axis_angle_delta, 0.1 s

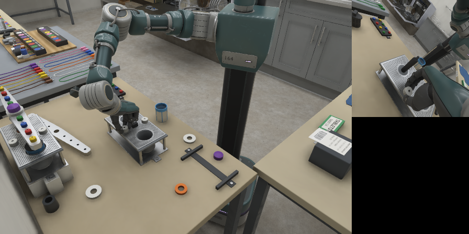R 502 -270 892, -1 0 -100, -100 3 1, 17, tips 15 28 124, 24 60 125, 6 60 125, -10 43 56, -22 42 51. Base. Camera 1062 175 1458, -73 -33 -60, -40 91 -1

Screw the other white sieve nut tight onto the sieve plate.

position: -0.1 0.1 -0.2; rotation: 0.00 -0.02 -1.00 22.1; gripper: 0.2; thumb: 0.1 1.2 -0.3; index: -0.1 -0.5 -0.2; middle: 0.0 -0.4 -0.2; ring: 0.0 0.0 0.0; little: 0.1 -0.1 0.1
base: 0.0 0.0 0.0
